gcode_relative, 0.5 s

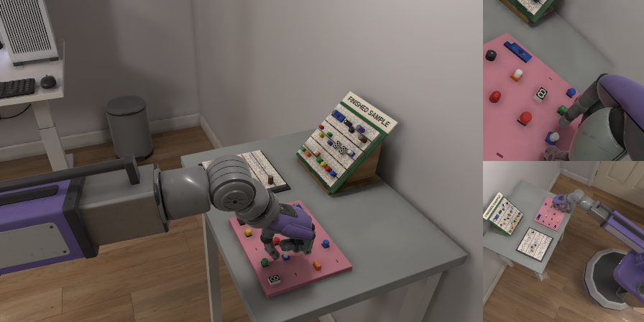R 711 113 836, 1 0 -100, 96 29 1, 11, tips 15 27 122, 15 69 123, 6 36 86, -9 32 78, -18 32 70. Camera 597 -387 1379, 5 83 -56, 100 -7 -1

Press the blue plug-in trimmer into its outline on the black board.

G91 G1 X-0.7 Y0.2 Z-5.1 A0.0 B0.0 C0.0 S4.5
M100 (thumb) -0.1 6.7 0.0
M100 (index) 0.7 -2.9 0.0
